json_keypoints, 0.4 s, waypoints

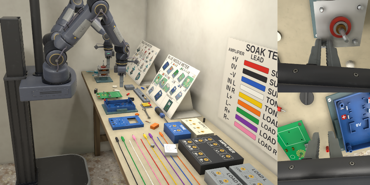R 433 -148 115, 0 0 -100, -21 -98 0, 16. L 439 292 117, 0 0 -100, 14 99 0, 9. Base. Camera 44 -1729 646, 28 90 -34, 96 -29 3
{"right": {"points": [433.3, -147.8, 234.9, 437.2, -130.3, 114.8, 429.5, -165.6, 114.9]}, "left": {"points": [438.8, 291.8, 236.7, 441.1, 306.6, 116.7, 437.1, 277.7, 116.6]}, "base": [0.0, 0.0, 0.000]}

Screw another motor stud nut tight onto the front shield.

{"right": {"points": [433.5, -148.0, 234.7, 437.3, -130.4, 114.7, 429.7, -165.7, 114.7]}, "left": {"points": [438.6, 291.7, 236.5, 442.0, 313.7, 116.6, 435.3, 270.0, 116.5]}}
